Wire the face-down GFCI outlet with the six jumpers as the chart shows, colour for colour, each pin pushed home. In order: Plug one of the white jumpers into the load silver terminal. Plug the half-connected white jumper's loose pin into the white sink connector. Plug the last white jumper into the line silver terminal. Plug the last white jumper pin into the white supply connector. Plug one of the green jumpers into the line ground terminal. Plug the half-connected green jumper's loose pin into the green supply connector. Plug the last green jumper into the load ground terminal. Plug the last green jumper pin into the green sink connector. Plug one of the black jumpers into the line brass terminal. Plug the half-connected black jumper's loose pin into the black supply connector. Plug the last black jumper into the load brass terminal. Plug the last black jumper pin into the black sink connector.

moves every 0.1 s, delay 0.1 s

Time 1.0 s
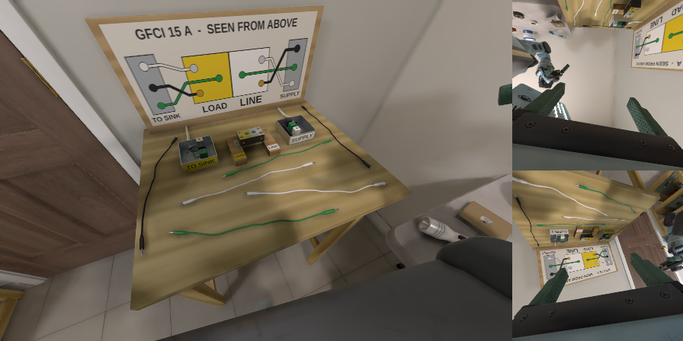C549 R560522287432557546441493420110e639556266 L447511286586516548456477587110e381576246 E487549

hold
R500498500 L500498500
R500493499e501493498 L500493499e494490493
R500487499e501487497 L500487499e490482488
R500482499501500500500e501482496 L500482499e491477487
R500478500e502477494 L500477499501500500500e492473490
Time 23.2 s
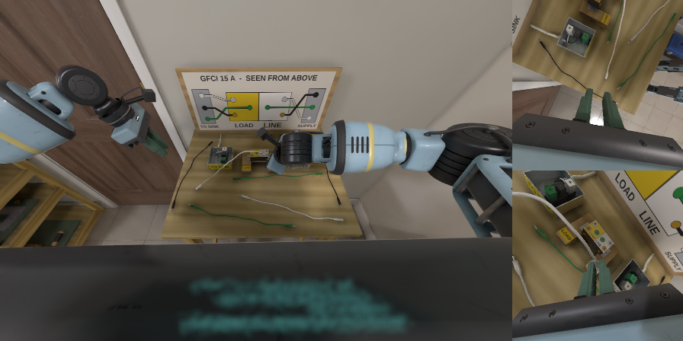C552 R511612356477577560545453576007e597558305 L431594341534594508523500403019e369555274 E499552

R484492512502509516500
R485494513501510515500e493511501
R485495514500510515500e491511501
R485495514499510515500e490512501
R487497516498511514500e488512501
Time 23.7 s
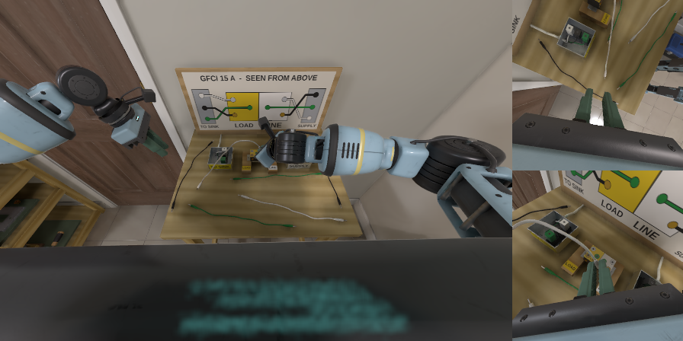C552 R502608362467567567569468565007e594564305 L431594341533594508523500403019e369555273 E499552

R488500517497511514500
R489502517496511514500
R492504516495512512500
R494506514495510510500
R495507510496507508500
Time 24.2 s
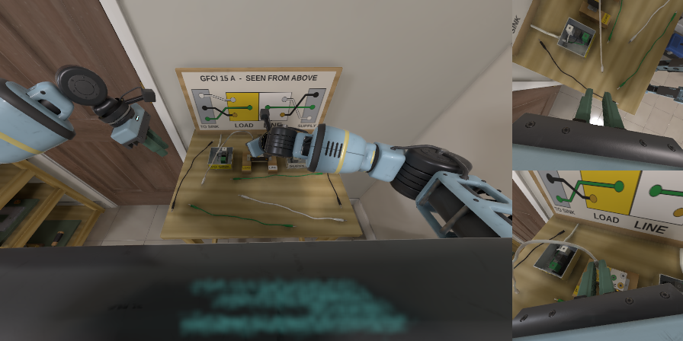C552 R495608371465563569586493550007e586571305 L431594341533594508523500403019e369555273 E499552

R498506506498504504500
R499504502
hold
hold
hold
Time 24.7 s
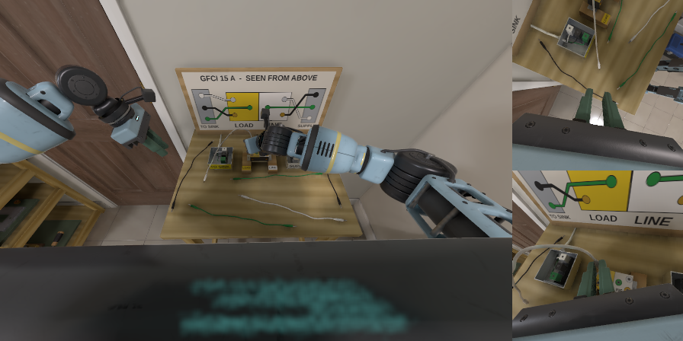C552 R494611375465563569590501544007e583574305 L431594341534594508523500403019e369555273 E499552

hold
hold
hold
hold
hold
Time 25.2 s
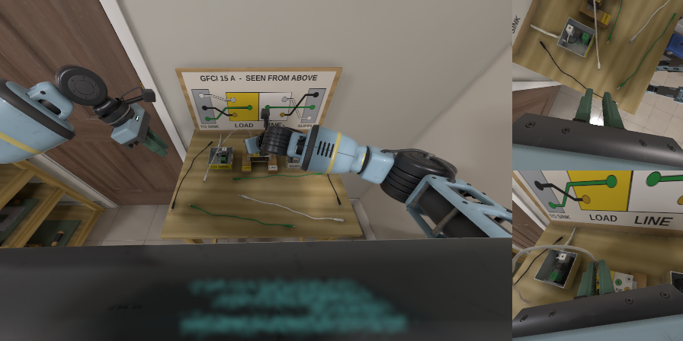C552 R494611374465563569590500544007e584574305 L431594341534594508523500403019e369555273 E499552

hold
R500506500
R499512500500499500500
R499514499
R499512499
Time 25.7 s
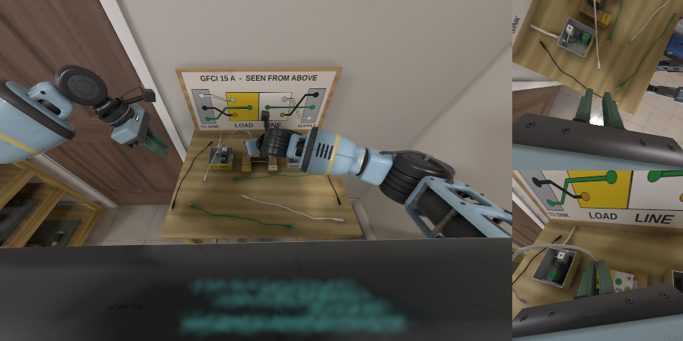C552 R494613375465563569589500545007e583575305 L431594341534594508523500403019e369555274 E499552

R500510500
R500507500
R500505500
R500504500
hold
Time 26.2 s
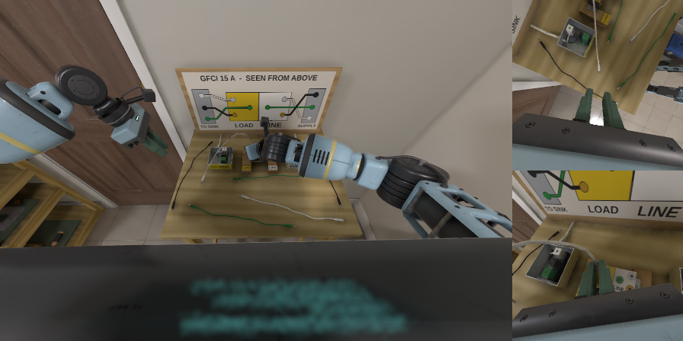C552 R494618375465563569589500545007e583578304 L431594341534594508523500403019e369555274 E499552

hold
hold
R500507500499500500500e499499501
R500512500
R501516499498500499500
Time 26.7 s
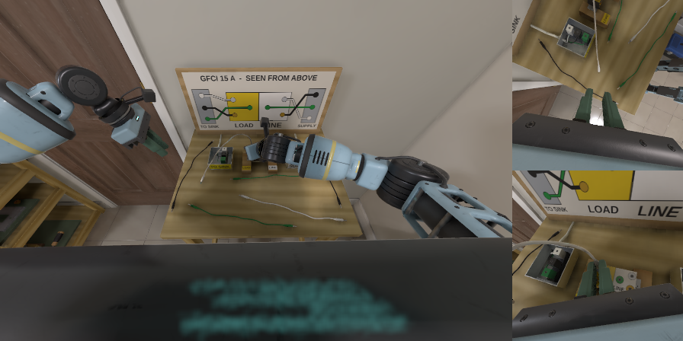C552 R494618375464563569589501545007e583578304 L431594341534594508523500403019e369555274 E499552

R501518499496500499500
R502521498495500498500
R502523498
R502523498
R502519498495501498500
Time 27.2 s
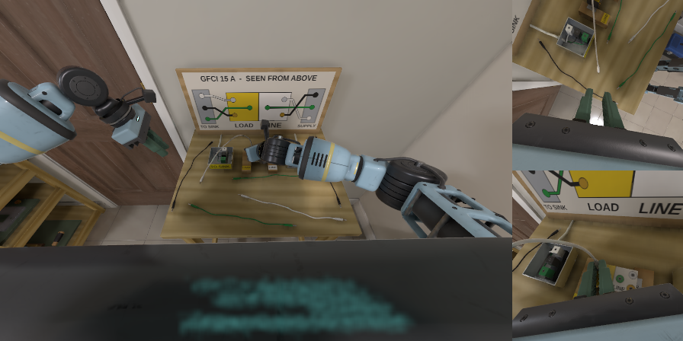C552 R494621375464562569589501546007e582579304 L431594341534594508523500403019e369555274 E499552

hold
hold
R501511499496501498500
R500505500497500499500
R500503500497500499500
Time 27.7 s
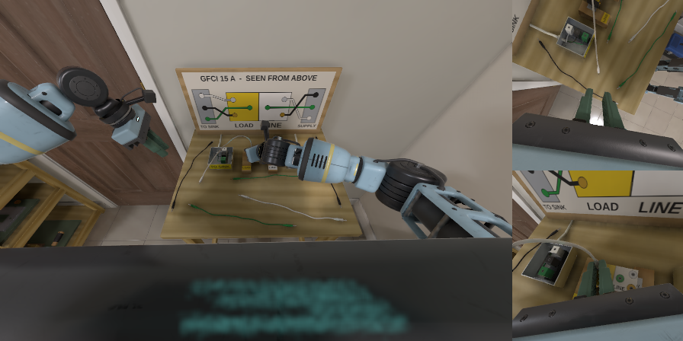C552 R494621375464562570589501545007e582579303 L431594341533594507523499403019e369555274 E499552

hold
hold
hold
R500503500499500499511 L503504501501496502500
R500502500 L507510501501492504500
